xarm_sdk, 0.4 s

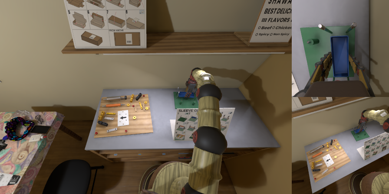R 844 -43 66, 0 1 -100, 99 15 0, 59. Base. Camera 56 208 932, 60 14 -79, 22 -98 0
arm.set_servo_cartesian([844.0, -42.8, 66.4, 179.9, -0.5, 98.6])
arm.set_gripper_position(382)
base.move(0.0, 0.0, 0.0)

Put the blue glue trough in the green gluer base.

arm.set_servo_cartesian([844.4, -45.1, 52.9, 179.9, -0.6, 98.6])
arm.set_gripper_position(358)
base.move(0.2, 0.0, 0.0)
